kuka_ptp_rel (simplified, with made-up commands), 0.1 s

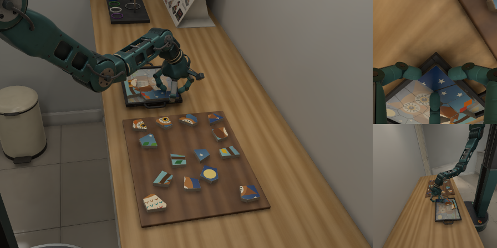R joints -48 35 61 -13 -59 -152, 459 407 23, -6 6 -100, -91 -42 3, 48, tips 0 -32 137, 28 16 136, -28 16 136. Torso joints 746. Base. Camera 346 -717 809, 12 77 -63, 99 -9 7

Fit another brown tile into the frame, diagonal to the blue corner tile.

PTP_REL {A1 0.12, A2 -0.14, A3 1.56, A4 0.32, A5 -1.32, A6 0.18}
GRIP(48.1)
